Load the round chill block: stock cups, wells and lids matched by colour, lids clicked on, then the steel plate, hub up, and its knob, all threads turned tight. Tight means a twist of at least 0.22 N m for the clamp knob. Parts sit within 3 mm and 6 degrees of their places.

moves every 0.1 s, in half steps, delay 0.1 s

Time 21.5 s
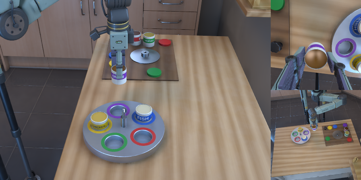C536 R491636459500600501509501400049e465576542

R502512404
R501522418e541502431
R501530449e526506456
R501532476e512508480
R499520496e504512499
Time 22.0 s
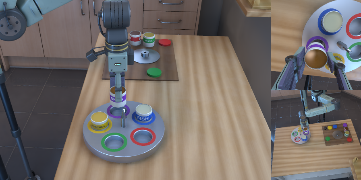C536 R491641438500600501509501400049e475577527

Re502508502
hold
hold
R502510500
R502520502
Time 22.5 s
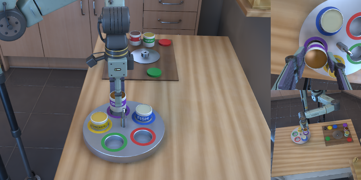C536 R491644438500600500509500400049e475579527

R500524502
R500524500
R500522500
R498520500
R500514500e500498498
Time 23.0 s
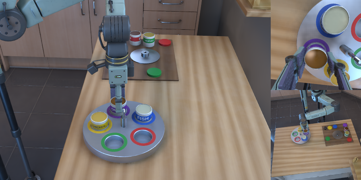C536 R491650438500600500509500400049e476582527

R500508500500500500510e500498498
Re500500500
hold
hold
hold
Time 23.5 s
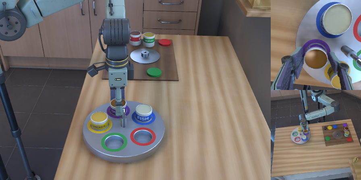C536 R491651438500600500509500400059e476582527

hold
R500476500
R502452502500500500504
R505428517
R509420537e471464531
R517434567e460472553
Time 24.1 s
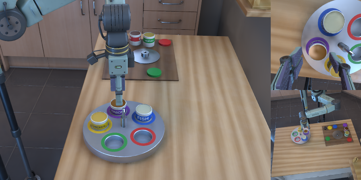C536 R492637442500600500509500400063e472576530

R523460593e452490572
R525486605
R526498610
R526502608
R526504608e444512564
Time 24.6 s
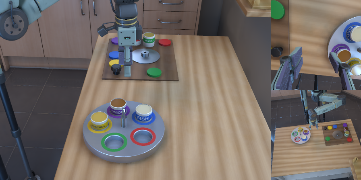C536 R498632469500600499509499400063e459578550

R526504608
R528504610
R528504610
R526502608e449512540
R526502610
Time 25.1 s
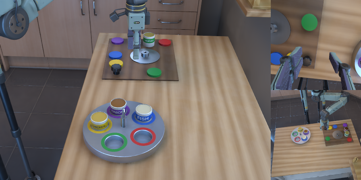C536 R505633498500600499509499400063e444583564

R526502608
R526504608e462512525
R527504606e467510520
R526502608e470508516
R526502610e477512513
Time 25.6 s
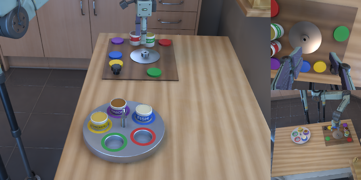C536 R512634527500600499509499400063e434587571

R526502608e481508510
R527506604e486506507
R526514600
R522522589
R513532554
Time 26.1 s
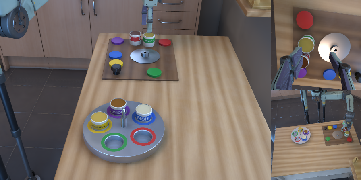C536 R519637555499600499509499400063e432590572

R506534522
R503524505
hold
hold
hold
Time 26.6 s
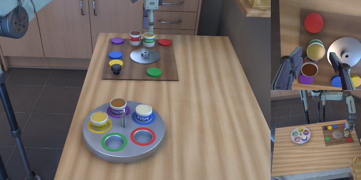C536 R520641558500600500509500400063e432593573

R500516500
R500532500e495510503
R500540500
R498536500
R500526498
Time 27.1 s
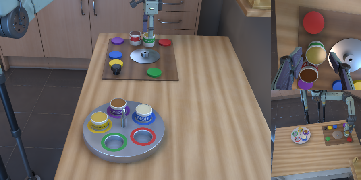C536 R520649558500600500509500400063e431596574

R500514500500500498482
R500506500500502498500
R500502500500504500500
R500500500500504500500
hold
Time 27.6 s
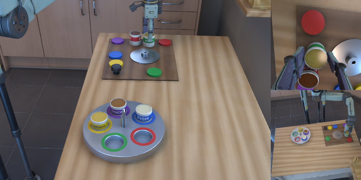C536 R520651558500600500507500400049e431597574

hold
hold
hold
R500476498
R499450494
R495422476e504456493
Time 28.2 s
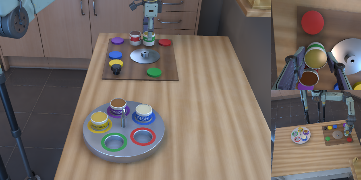C536 R520646557501600500507500400049e431595574

R491410457e506446489
R485418434e509454488
R484436413e513466486
R480456400e515470485
R478468391e520474484
